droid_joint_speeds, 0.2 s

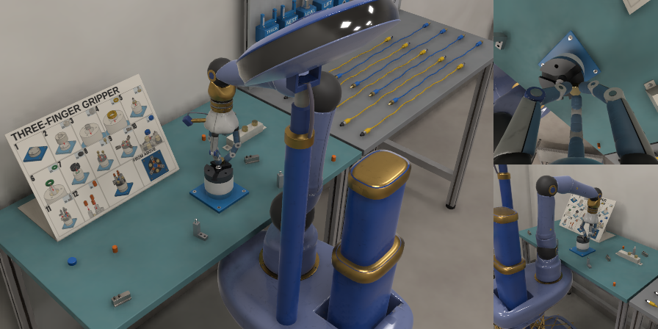R joints -34 -12 -39 119 -3 74 68, 341 -30 109, -6 9 -99, 33 -94 -10, 14, tips 0 -15 146, 13 7 146, -12 9 148. Torso joints 390. Base. Camera -679 967 1170, 54 -58 -61, -73 -68 1

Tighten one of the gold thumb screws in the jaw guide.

[0.00, 0.00, 0.00, 0.00, 0.00, 0.00, 0.00, 0.92, 0.000, -0.021, 0.007, 0.032, 0.005, 0.008, -0.026, 0.043, 0.016, 0.000, 0.000, 0.000, 0.00]
